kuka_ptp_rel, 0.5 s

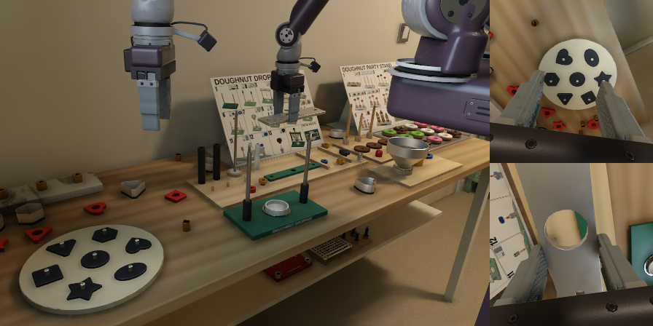R joints -22 61 -1 86 -6 35 -49, 501 -19 195, 0 -6 -100, -97 24 -2, 58. L joints 40 36 17 85 0 42 0, 406 480 296, 0 0 -100, -64 77 0, 61. Torso joints 877. Base. Camera -141 841 480, 63 -68 -38, -72 -69 3

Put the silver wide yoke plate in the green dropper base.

R: PTP_REL {A1 -14.83, A2 -7.86, A3 -0.08, A4 4.10, A5 2.47, A6 2.99, A7 12.47}
R: GRIP(46.0)
L: PTP_REL {A1 -0.08, A2 0.02, A3 -0.01, A4 -0.03, A5 -0.04, A6 0.02, A7 0.11}
